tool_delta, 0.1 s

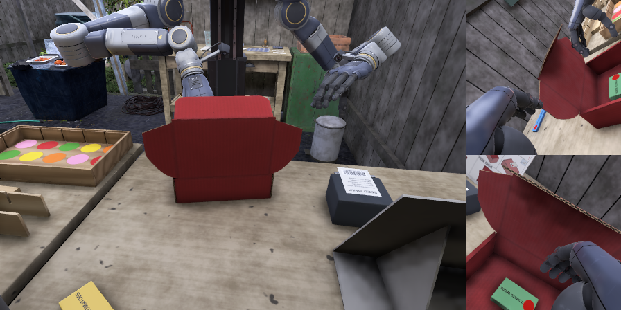R -47 285 661, 25 97 1, 18 -4 -98, 71, tips 15 4 124, 21 90 125, 4 90 125, -13 91 122, -28 92 108. L 254 229 656, -25 90 -35, 78 40 47, 96, tips 15 13 123, 21 -106 124, 4 -107 126, -13 -107 121, -28 -104 102. Base. Camera 445, 1 49 87, 100 -2 0

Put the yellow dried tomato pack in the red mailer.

R491497497500500500503t500496500i500504500m500504500r500503500l500503499 L500500500t500500501i500500500m501501499r500501500l500500500 B500500500
